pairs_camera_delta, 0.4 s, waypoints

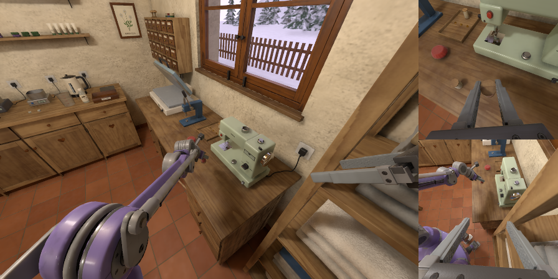R 243 59 285, -29 27 92, 91 -21 35, 80. L -30 93 826, 29 24 93, 89 30 -35, 29. Camera 756, 0 -77 -64

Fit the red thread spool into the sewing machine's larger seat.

R: position x=+0 y=+0 z=+0 | L: position x=+78 y=-122 z=-81 rotation rx=+0.1 ry=+6.2 rz=+4.8 grip=-29
